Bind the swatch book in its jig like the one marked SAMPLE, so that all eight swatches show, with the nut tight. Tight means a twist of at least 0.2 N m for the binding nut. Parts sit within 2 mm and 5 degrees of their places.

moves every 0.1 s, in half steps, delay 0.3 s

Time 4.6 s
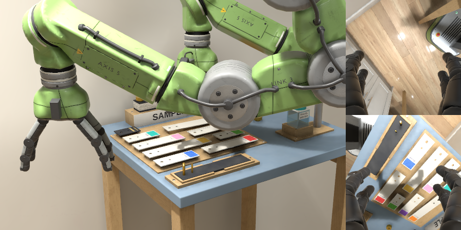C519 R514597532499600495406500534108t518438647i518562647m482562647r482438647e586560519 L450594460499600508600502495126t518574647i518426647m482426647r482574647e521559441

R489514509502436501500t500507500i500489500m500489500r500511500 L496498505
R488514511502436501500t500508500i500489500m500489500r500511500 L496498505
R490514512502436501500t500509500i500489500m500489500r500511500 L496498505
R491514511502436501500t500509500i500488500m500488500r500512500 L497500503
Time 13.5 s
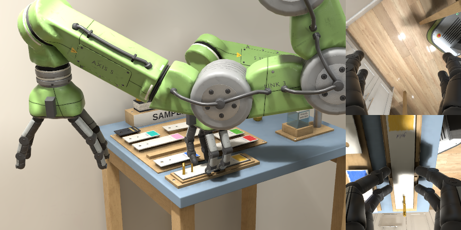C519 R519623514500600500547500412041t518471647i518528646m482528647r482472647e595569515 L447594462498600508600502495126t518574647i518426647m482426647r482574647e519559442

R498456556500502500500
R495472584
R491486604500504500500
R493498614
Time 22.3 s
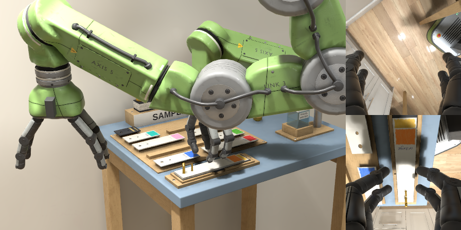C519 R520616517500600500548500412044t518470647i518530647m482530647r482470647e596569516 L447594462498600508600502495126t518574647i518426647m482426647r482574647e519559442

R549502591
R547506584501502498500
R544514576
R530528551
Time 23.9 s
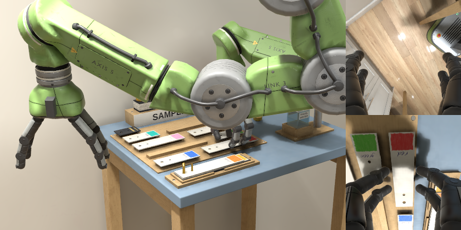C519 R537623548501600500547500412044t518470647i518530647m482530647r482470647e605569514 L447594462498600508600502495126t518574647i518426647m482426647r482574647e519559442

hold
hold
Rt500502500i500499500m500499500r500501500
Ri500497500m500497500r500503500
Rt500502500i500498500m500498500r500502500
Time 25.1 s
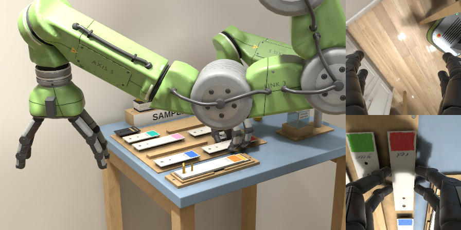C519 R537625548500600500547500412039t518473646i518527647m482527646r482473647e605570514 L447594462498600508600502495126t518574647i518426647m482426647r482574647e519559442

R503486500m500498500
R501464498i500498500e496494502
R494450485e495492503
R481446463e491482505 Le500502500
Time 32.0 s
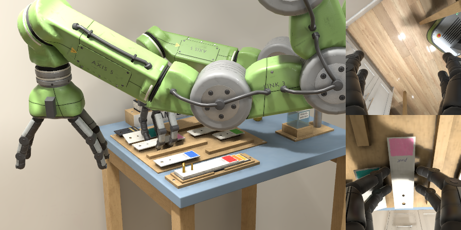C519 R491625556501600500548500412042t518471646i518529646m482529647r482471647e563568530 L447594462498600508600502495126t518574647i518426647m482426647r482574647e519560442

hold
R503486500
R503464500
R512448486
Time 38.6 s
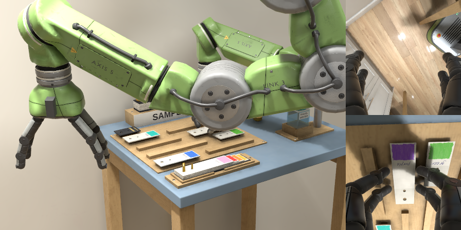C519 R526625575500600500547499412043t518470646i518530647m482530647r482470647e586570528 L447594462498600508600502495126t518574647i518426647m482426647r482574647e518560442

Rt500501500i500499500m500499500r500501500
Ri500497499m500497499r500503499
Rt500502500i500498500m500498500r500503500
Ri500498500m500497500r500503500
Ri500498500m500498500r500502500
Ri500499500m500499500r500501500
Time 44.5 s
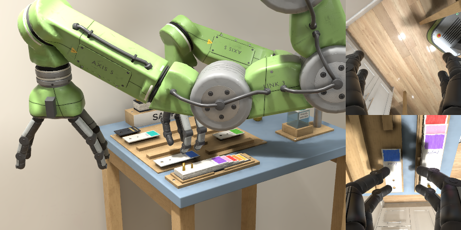C519 R504615526501600499547499412043t518471646i518530647m482529647r482471647e580570518 L447594462498600508600502495126t518574647i518426647m482426647r482574647e518560442

hold
hold
hold
R501510498
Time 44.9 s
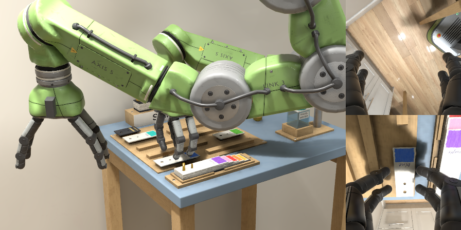C519 R501620529500600500547500412043t518471646i518530647m482529647r482471647e576572519 L447594462498600508600502495126t518574647i518426647m482426647r482574647e519560442

R503520497500502500500
R504522498
R503518500
R503510500
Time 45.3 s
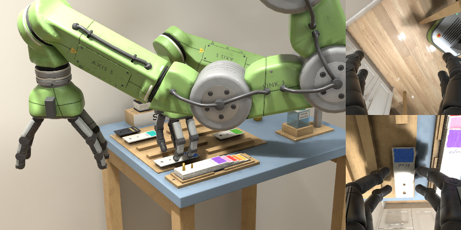C519 R501621529500600500547500412043t518471646i518530647m482529647r482471647e576573519 L447594462498600508600502495126t518574647i518426647m482426647r482574647e518560442

hold
hold
hold
Ri500498500m500499500r500501500
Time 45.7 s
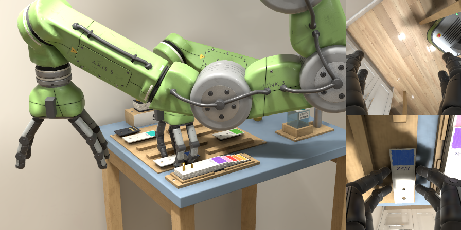C519 R501625528500600500547500411043t518471646i518530647m482529647r482471647e577574519 L447594462498600508600502495126t518574647i518426647m482426647r482574647e519560442

Rt500502500i500497500m500497500r500503500
Rm500498500r500502500
Ri500497499m500497499r500503499
Rt500502499i500497499
Rt500502500m500497500r500503500
Rm500498500
hold
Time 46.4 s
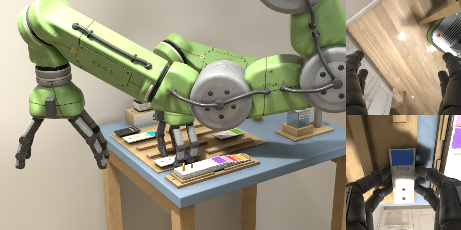C519 R501625528500600500547500411039t518472646i518527647m482527646r482473646e577575519 L447594462498600508600502495126t518574647i518426647m482426647r482574647e519560442

R502488501
R503470500
R508454491r500502499
R518446476
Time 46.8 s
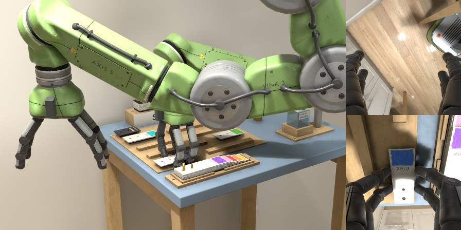C519 R501625528500600500547500411038t518473647i518526646m482527646r482473647e577575519 L447594462498600508600502495126t518574647i518426647m482426647r482574647e519560442

R533454457
R546474442
R548492436500498500500
R542500447
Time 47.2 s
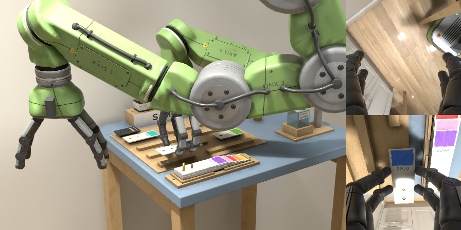C519 R503616525500600500546500411038t518473647i518526646m482527646r482473646e578571518 L447594462499600508600502495126t518574647i518426647m482426647r482574647e519560442

R531508463
R517516480
R509518489
R504510495498500499500
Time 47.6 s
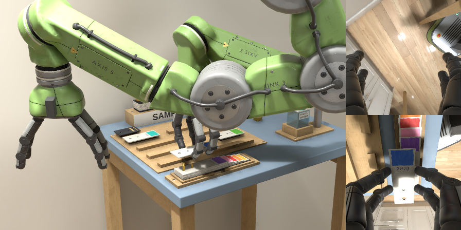C519 R512614513499600500547501412038t518473647i518526646m482527646r482473646e586572515 L447594462498600508600502495126t518574647i518426647m482426647r482574647e518560442

hold
hold
hold
R503502500
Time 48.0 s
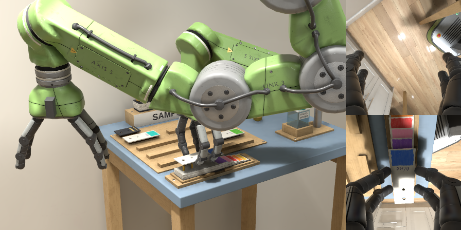C519 R513617511500600500547500412038t518473647i518526646m482527646r482473646e588573515 L447594462499600508600502495126t518574647i518426647m482426647r482574647e518560442

R503504500
R502506501
R502508501
R503512500
R503514500
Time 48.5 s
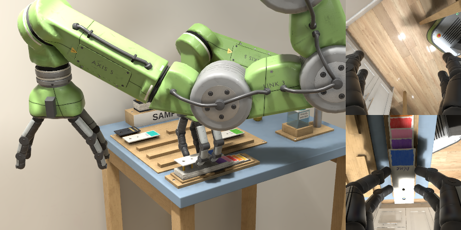C519 R514617511500600500547500412038t518473647i518526646m482527646r482473646e588574515 L447594462498600508600502495126t518574647i518426647m482426647r482574647e518560442

R503518500
R503516500
R503510500
hold
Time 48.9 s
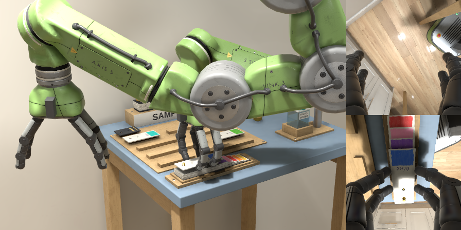C519 R514620511500600500547500412038t518473647i518526646m482527646r482473646e588575515 L447594462498600508600502495126t518574647i518426647m482426647r482574647e518560442

hold
hold
Rt500501500i500499500m500499500r500501500
Rt500499500i500501500m500501500r500499500
Rt500498500i500502500m500502500r500498500
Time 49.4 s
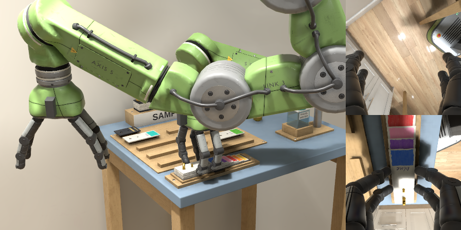C519 R514622511500600500547500412038t518473647i518527646m482527647r482473646e589576515 L447594462498600508600502495126t518574647i518426647m482426647r482574647e518560442

Rt500497500i500502500m500502500r500498500
Rt500498500i500502500m500502500r500498500
R502494501r500499500
R502478501
R498460506i500501500
R484458528
R467468555
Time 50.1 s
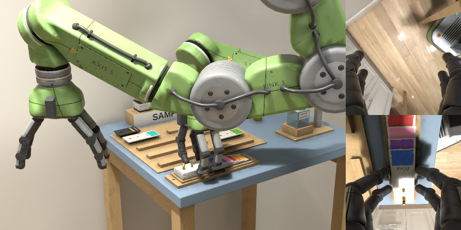C519 R514622511500600500547500412043t518470647i518529646m482529647r482471646e589576515 L447594462498600508600502495126t518574647i518426647m482426647r482574647e518560442

R453482575
R446494586
R445500590
R445498590
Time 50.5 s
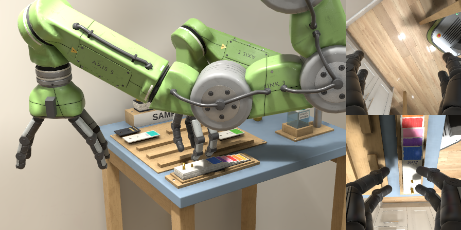C519 R511615515500600500547500412044t518470647i518530646m482530647r482471646e584572516 L447594462498600508600502495126t518574647i518426647m482426647r482574647e518560442

R445498590
R445498587
R445498587
R445500587
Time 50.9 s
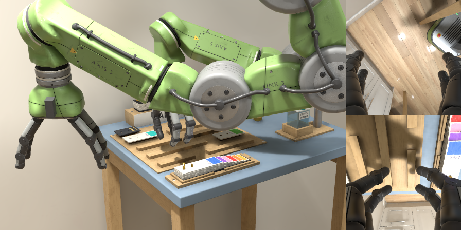C519 R499614533501600499547499412044t518470647i518530646m482530647r482471646e571569522 L447594462498600508600502495126t518574647i518426647m482426647r482574647e519560442

R448504587
R453510578
R469526550
R486538522
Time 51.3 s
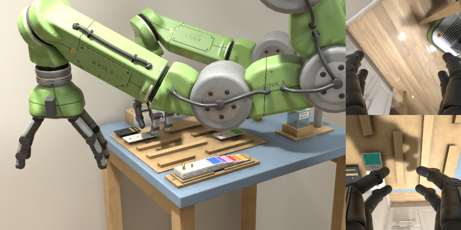C519 R486614554501600499547498412044t518470647i518530646m482530647r482471646e558564531 L447594462498600508600502495126t518574647i518426647m482426647r482574647e519560442

R499530504
hold
hold
hold
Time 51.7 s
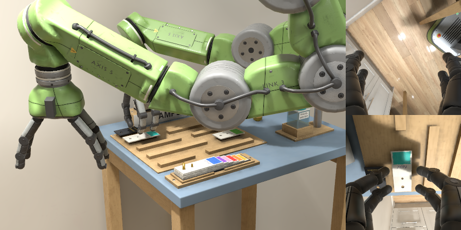C519 R479619566501600499547498412044t518470647i518530646m482530647r482471646e550561537 L447594462498600508600502495126t518574647i518426647m482426647r482574647e519560442

R502510501
R503520500
R503522500
R503518500
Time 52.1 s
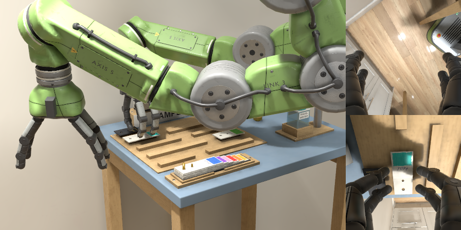C519 R479621566500600500547499412044t518470647i518530646m482530647r482471646e550562537 L447594462498600508600502495126t518574647i518426647m482426647r482574647e519560442

R503510500
hold
hold
hold
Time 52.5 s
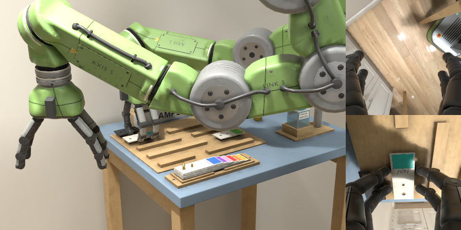C519 R479625566500600500547499412044t518470647i518530646m482530647r482471646e550564537 L447594462498600508600502495126t518574647i518426647m482426647r482574647e519560442

hold
Rt500504500i500497500m500497500r500503500
Rt500502500
Rt500502500
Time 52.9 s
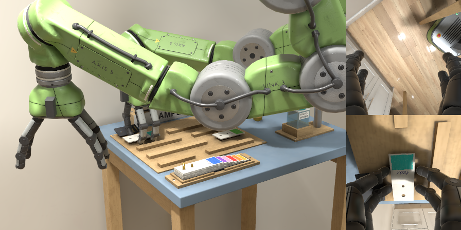C519 R479625566500600500547500412044t518470647i518530646m482530647r482471646e550564537 L447594462498600508600502495126t518574647i518426647m482426647r482574647e519560442

Rt500501500i500499500r500501500
Rt500502500i500498500m500498500r500502500
Rt500503499m500497499
R503494500
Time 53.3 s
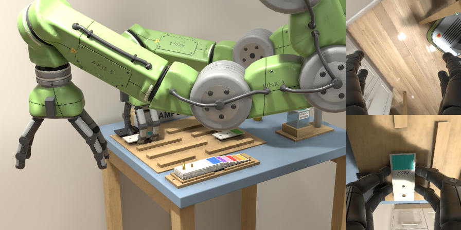C519 R479625566500600500547500412040t518472647i518528646m482528647r482473646e550564537 L447594462498600508600502495126t518574647i518426647m482426647r482574647e519560442

R503472500
R508450494t500501500i500497499m500498500r500502499
R522444471
R538454443
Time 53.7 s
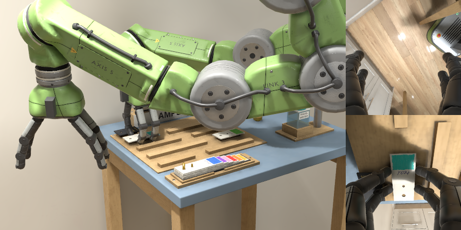C519 R479625566500600500547500412038t518474646i518527647m482527646r482473647e550564537 L447594462498600508600502495126t518574647i518426647m482426647r482574647e519560442

R550474419
R557490407
R562498401
R561500402
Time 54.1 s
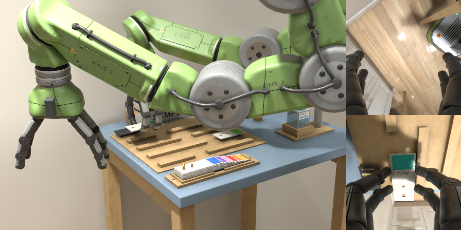C519 R482615560499600500547500412038t518473647i518527646m482527647r482473646e555564533 L447594462499600508600502495126t518574647i518426647m482426647r482574647e519560442

R560500401
R560500401
R561500402
R560500407
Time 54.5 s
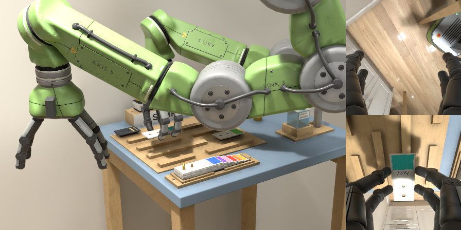C519 R494614540499600500547501412038t518473647i518527646m482527647r482473646e568569523 L447594462499600508600502495126t518574647i518426647m482426647r482574647e519560442

R550500422
R539504438
R525516461
R515522479
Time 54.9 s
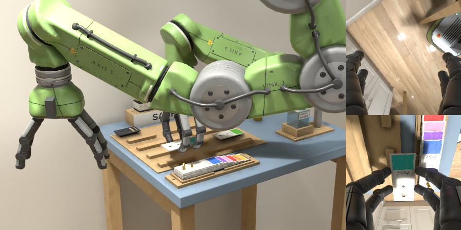C519 R506613520499600500547501412038t518473647i518527646m482527647r482473646e581572516 L447594462499600508600502495126t518574647i518426647m482426647r482574647e518560442

R508516491
hold
hold
hold
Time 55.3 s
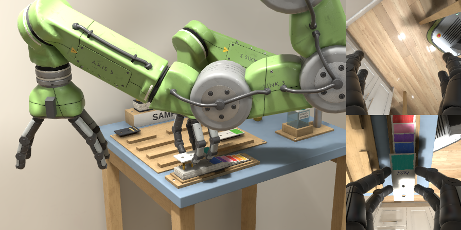C519 R512616511500600500547500412038t518473647i518527646m482527647r482473646e586574515 L447594462499600508600502495126t518574647i518426647m482426647r482574647e518560442

R503500500500498500500
R503504500
R503506500
R503508500i500499500r500502500
R503510500
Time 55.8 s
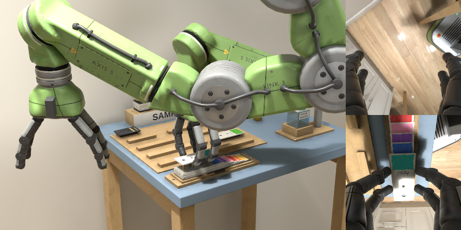C519 R512617510500600500547500412038t518473647i518527646m482527647r482473646e586575515 L447594462498600508600502495126t518574647i518426647m482426647r482574647e518560442

R503512500
R503514500
R503514500
R503510500
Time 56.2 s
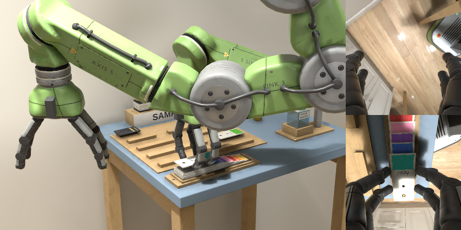C519 R512619510500600500548500412038t518473647i518527646m482527647r482473646e586576515 L447594462498600508600502495126t518574647i518426647m482426647r482574647e518560442

R502502501
hold
hold
hold
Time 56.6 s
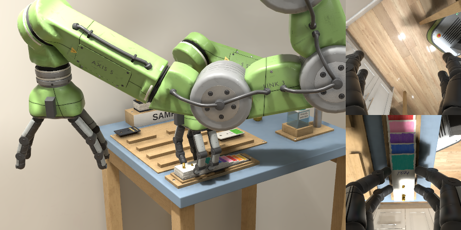C519 R512622510500600500548500412038t518473647i518527646m482527647r482473646e587577515 L447594462498600508600502495126t518574647i518426647m482426647r482574647e518560442

Rt500501500i500499500m500499500r500501500
Rt500499500i500501500m500501500r500499500
Rt500498500i500502500m500502500r500498500
Rt500497500i500502500m500502500r500498500
Ri500502500m500502500r500498500
R503494500
R503474503
R507456511
R522460542
R538476573
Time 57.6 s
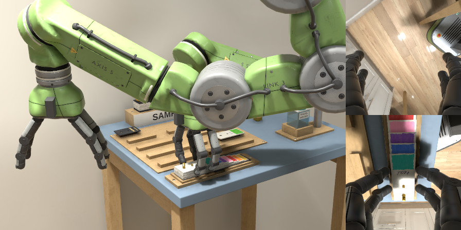C519 R512622510500600500548500412043t518470647i518529647m482529647r482471647e587577515 L447594462498600508600502495126t518574647i518426647m482426647r482574647e518560442

R547490594
R550496602
R550500605
R550500605
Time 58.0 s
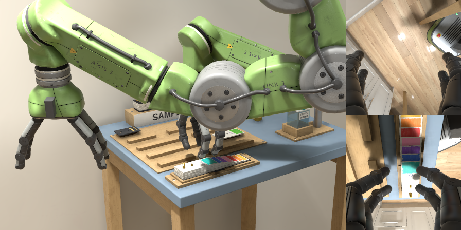C519 R516614518500600500548500412044t518470647i518530647m482530647r482470647e590573516 L447594462499600508600502495126t518574647i518426647m482426647r482574647e518560442

R552500603
R550502602
R549504601
R547510594
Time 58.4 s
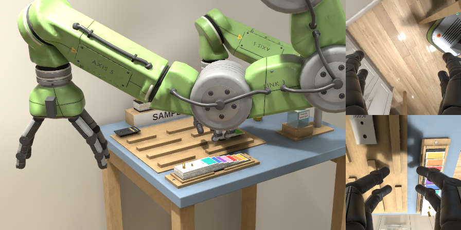C519 R526614540500600499548499412044t518470647i518530647m482530647r482470647e597572517 L447594462498600508600502495126t518574647i518426647m482426647r482574647e518560442

R531526565503502500500
R517542533
R507532511
hold
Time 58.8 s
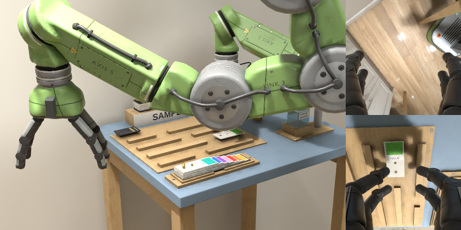C519 R535614558500600499548499412044t518470647i518530647m482530647r482470647e598571519 L447594462498600508600502495126t518574647i518426647m482426647r482574647e518560442

hold
hold
R503500500
hold
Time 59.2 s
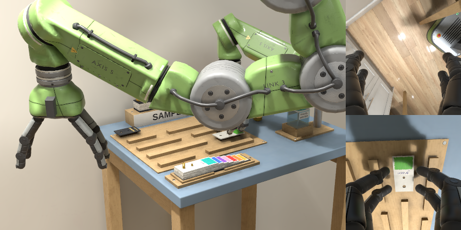C519 R538620565500600500547500412044t518470647i518530647m482530647r482470647e598574519 L447594462498600508600502495126t518574647i518426647m482426647r482574647e518560442

hold
R503500500
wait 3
R501510498
R500522500
R500524500
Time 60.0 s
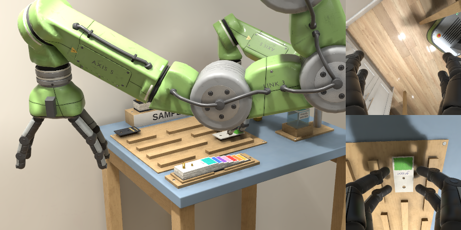C519 R538621565500600500547500412044t518470647i518530647m482530647r482470647e598574519 L447594462498600508600502495126t518574647i518426647m482426647r482574647e518560442

R500518500
R501508498
hold
hold
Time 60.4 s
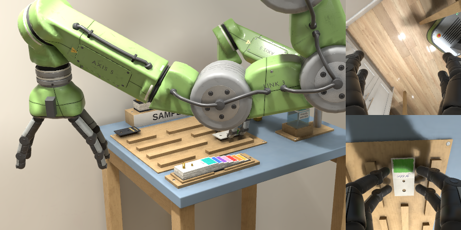C519 R538624565500600500547500412044t518470647i518530647m482530647r482470647e598576519 L447594462498600508600502495126t518574647i518426647m482426647r482574647e518560442

hold
hold
hold
hold
